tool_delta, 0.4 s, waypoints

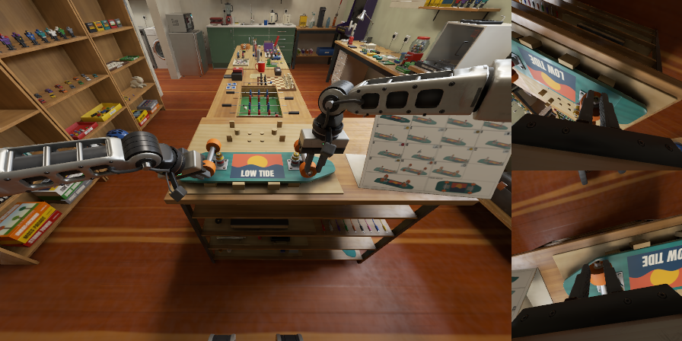R 173 358 370, -1 100 1, -100 -1 1, 24. L -162 386 365, 30 83 47, -94 34 0, 12. Base. Head 0 45. Camera 474, 0 71 71, 100 0 0

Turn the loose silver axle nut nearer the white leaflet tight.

R500500501 L498500502489500506488 B500500500 E499500
